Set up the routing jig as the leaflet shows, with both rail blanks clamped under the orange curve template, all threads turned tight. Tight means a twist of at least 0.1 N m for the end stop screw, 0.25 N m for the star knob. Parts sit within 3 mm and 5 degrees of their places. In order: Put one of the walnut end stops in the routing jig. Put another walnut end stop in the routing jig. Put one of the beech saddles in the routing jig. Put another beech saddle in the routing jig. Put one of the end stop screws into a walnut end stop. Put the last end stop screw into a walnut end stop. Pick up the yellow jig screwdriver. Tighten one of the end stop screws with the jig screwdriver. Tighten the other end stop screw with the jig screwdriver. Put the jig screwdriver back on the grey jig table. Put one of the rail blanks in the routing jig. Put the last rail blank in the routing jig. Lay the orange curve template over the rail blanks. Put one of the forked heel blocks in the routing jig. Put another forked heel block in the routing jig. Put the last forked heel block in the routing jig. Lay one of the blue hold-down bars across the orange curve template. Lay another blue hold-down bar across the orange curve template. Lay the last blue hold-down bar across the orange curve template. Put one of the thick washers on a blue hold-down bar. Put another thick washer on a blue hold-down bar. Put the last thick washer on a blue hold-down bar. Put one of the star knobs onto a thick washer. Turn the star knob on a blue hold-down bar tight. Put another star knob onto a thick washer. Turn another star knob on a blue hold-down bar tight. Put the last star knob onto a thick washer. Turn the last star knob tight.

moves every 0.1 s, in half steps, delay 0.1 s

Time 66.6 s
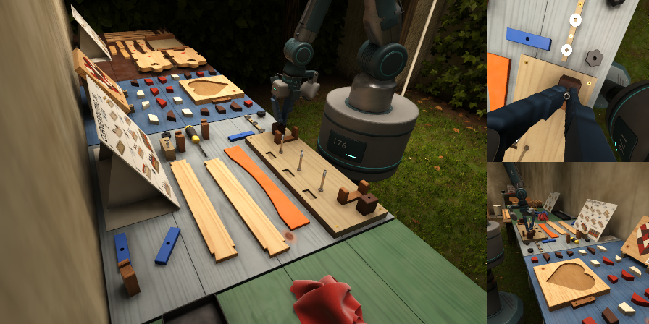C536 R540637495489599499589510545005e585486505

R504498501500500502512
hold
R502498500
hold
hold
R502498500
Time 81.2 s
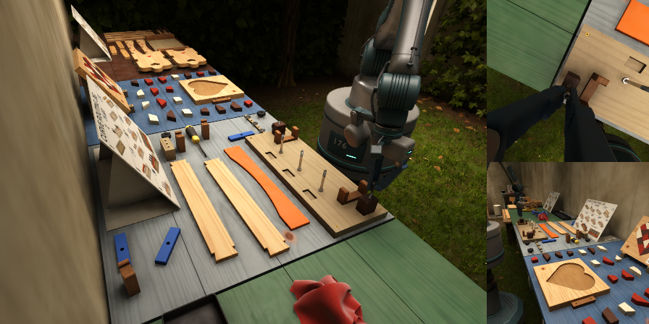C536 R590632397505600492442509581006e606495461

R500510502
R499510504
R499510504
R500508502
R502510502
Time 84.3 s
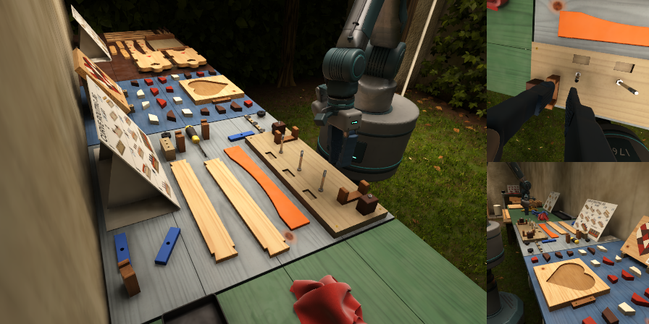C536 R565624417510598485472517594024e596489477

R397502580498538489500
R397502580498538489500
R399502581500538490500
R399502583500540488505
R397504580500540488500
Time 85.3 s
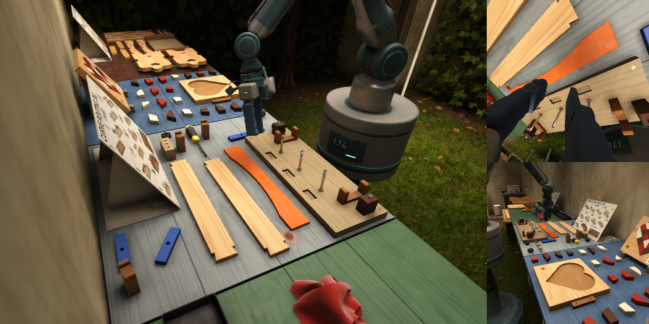C536 R514626457517594472541519589037e567497496

R400502579501538484500
R400502579501536484505
R400502579501536484500
R400504577501536484500
R402508577501536482500
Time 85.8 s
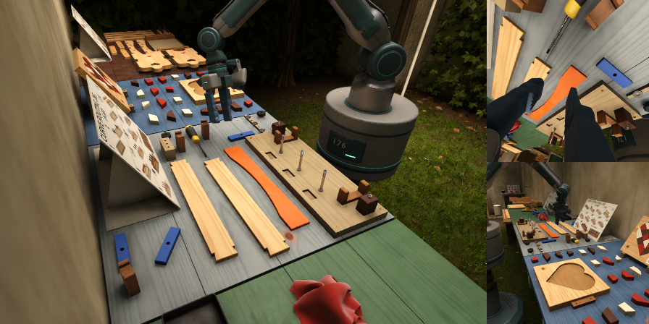C536 R488626477521591465570511571042e550509507

R404512576501536482504
R411520571501532484500
R426526559500528488500
R450528539501518492500
R474526520501510496500
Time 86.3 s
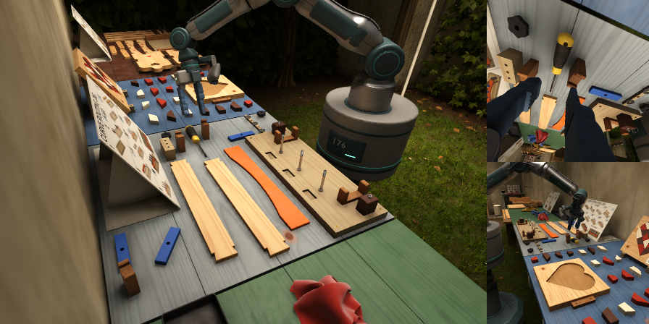C536 R464631495524588459588498548046e534531518

R491516504
R500506500500502500500
R502496500
hold
hold
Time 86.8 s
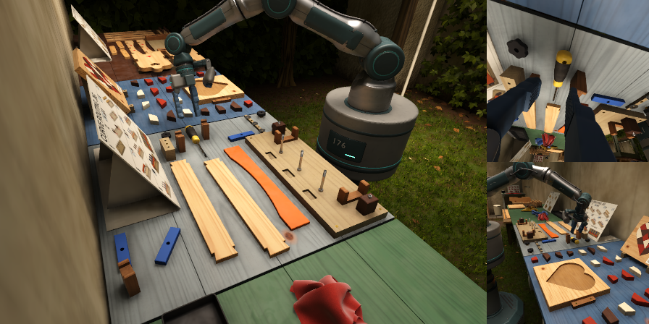C536 R460635498525588459590496544046e531537520

hold
hold
R507496497
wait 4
R502502500
R502506498
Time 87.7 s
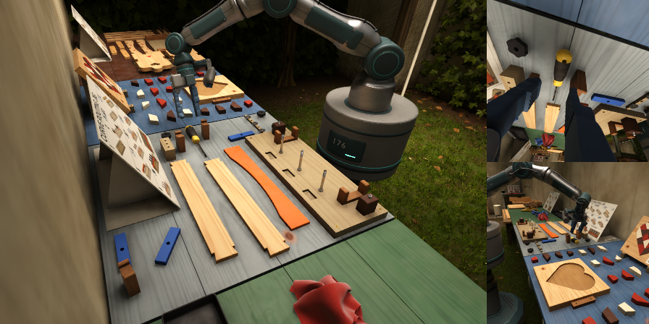C536 R461635498524588459590496544046e531536519

R502510498500500502500
R502508498
R502508500
R502508500
R502510500
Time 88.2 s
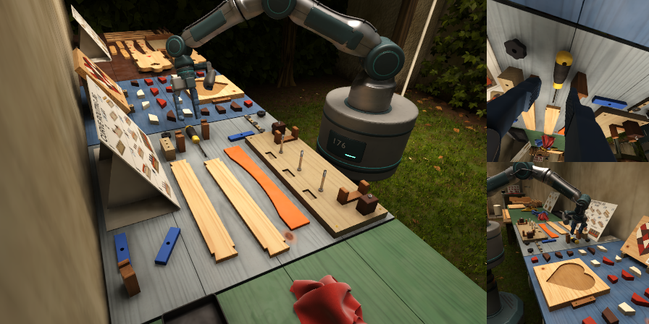C536 R461637498524588458590496544046e531538519

R502510500
R502510498
R502510498
R502508498
R502508500
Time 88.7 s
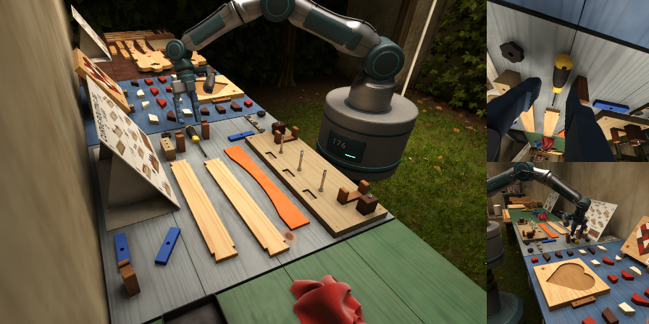C536 R461641497524588458590496544046e530540519

R500508500
R502510500
R502510500
R504510501
R504510501
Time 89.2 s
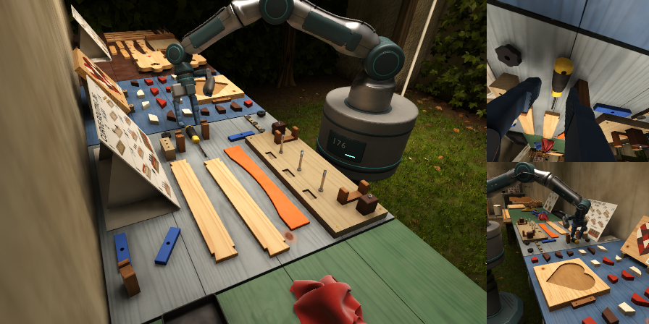C536 R460644497524588458590496544046e529541519

R504510501
R502508500
R502508500
R502508500
R504510499
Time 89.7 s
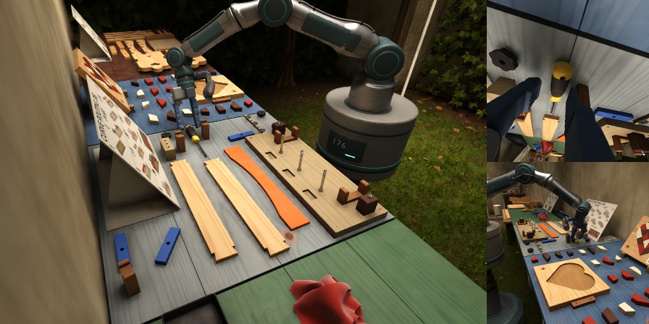C536 R460647497524588458590496544046e528543519

R502510498
R504510499
R502508500
R502508500
R502508500
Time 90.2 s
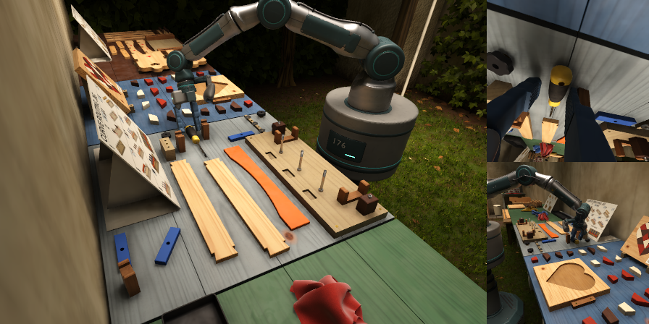C536 R460650497524588458590496544046e527545519

R502510500
R500508500
R500506500
R500502498
hold
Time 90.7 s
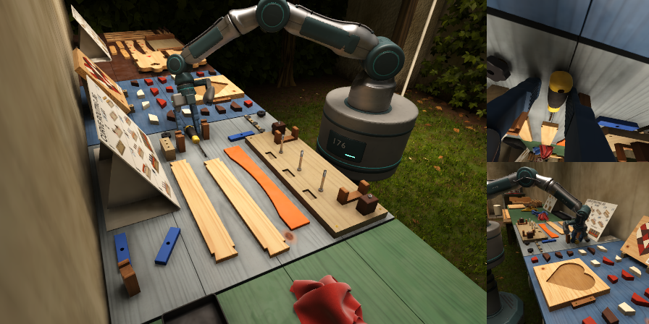C536 R460653497524588458590496544046e527547519

hold
hold
hold
R504496501500500502460
R504496501500500502460
R504496501500500500460
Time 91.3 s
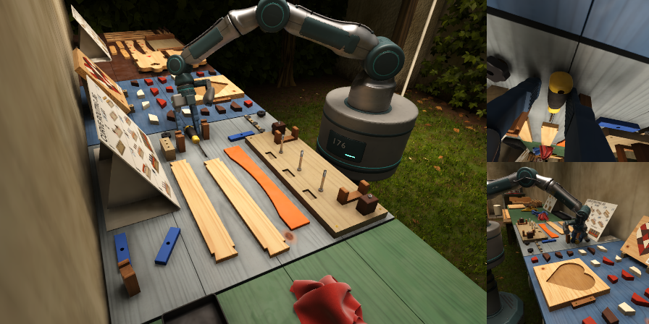C536 R460653497523588458590497544046e527547519

R502498500500500500460
R502498500500500500490
R502498500500500500490
R502498500500500500490
hold
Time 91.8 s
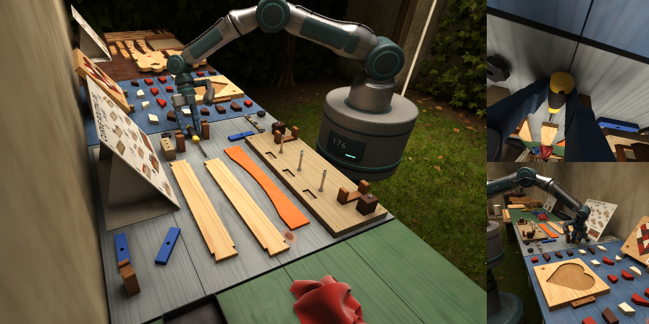C536 R460653497524588458590497544032e527548519

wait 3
R504474501
R504450501
R502414500
R508396501
R528390511506500503500
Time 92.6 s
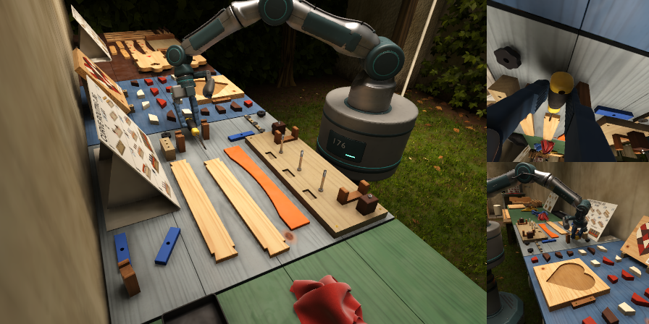C536 R460642497523588458590497544032e529542519

R556400525515500509500
R582418540524500513500
R601436549530498516500
R608450553532498516500
R610450553532498516500
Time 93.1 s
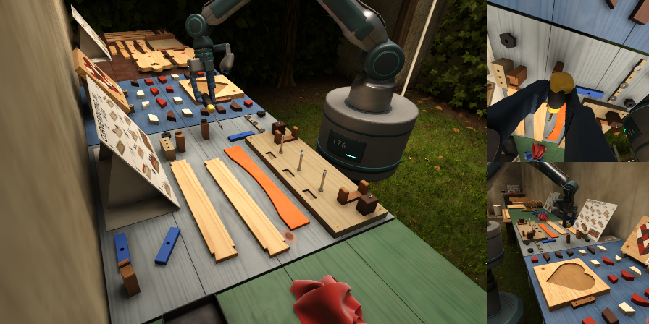C536 R477622506514596474590499543032e546513518

R610450553532498514500
R610450555532498514500
R610450555534498515500
R610448555534500516500
R610448553534500516500
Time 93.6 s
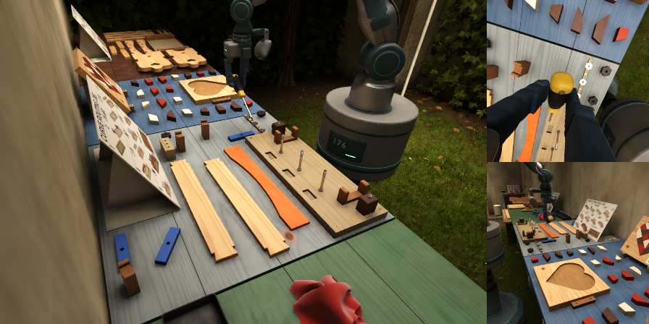C536 R504610519500600501590500544032e577489516

R606454553532500516500
R589484545526498513500
R569518535521498508500
R537542519514500503500
R515542507
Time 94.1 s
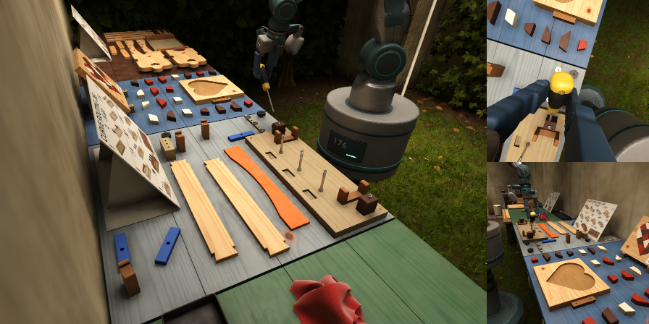C536 R526607530488597523589500545032e603480514

R504528501
hold
hold
hold
hold
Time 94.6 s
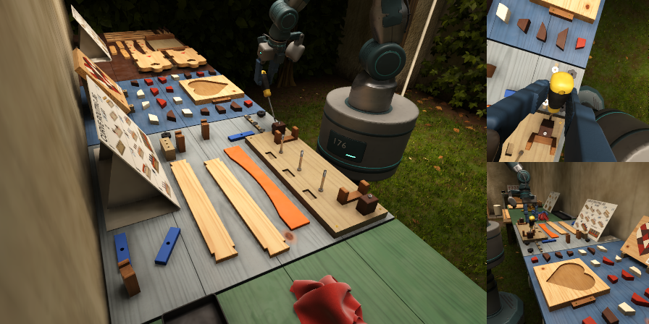C536 R527612530488596525590499545032e600481514

hold
hold
R502498502
hold
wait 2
R509496483496500501500
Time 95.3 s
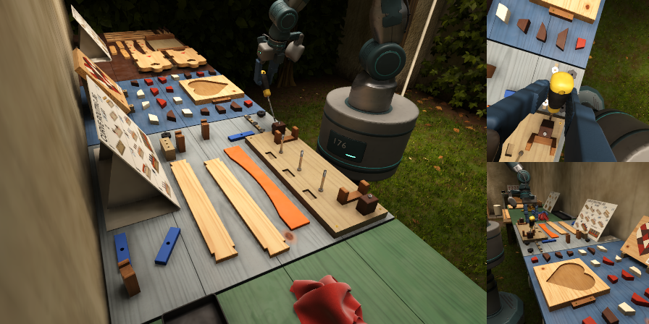C536 R526612530488596525590499544032e600481514

R516492468494500501500
R523480455490500498500
R525468452487500493500
R528466448483498491500
R530466447483498491500
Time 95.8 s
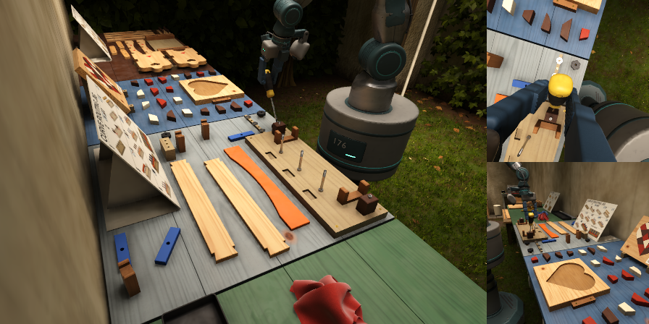C536 R530608521490598519590501544032e605480513

R531470445483500491500
R531474443483500491500
R531480441481500490500
R532486439481500492500
R531490445481500492500
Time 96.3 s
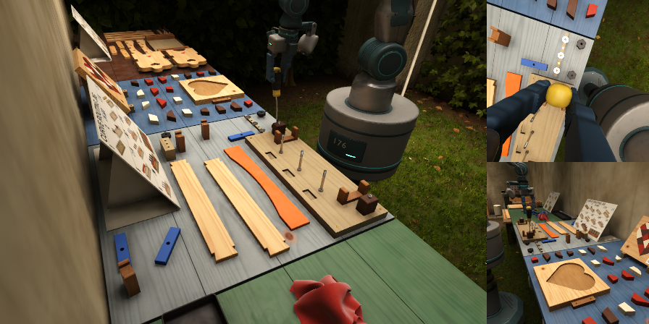C536 R537602508496600508589500545031e613479512

R527494454485500493500
R517496473487500493500
hold
hold
hold
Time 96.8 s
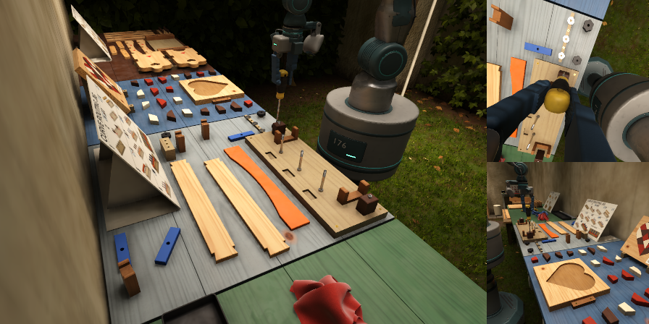C536 R541601500499600499590501545031e615479512

hold
R500484508
R495466515
R495438515500494500500
R501426506502482500500
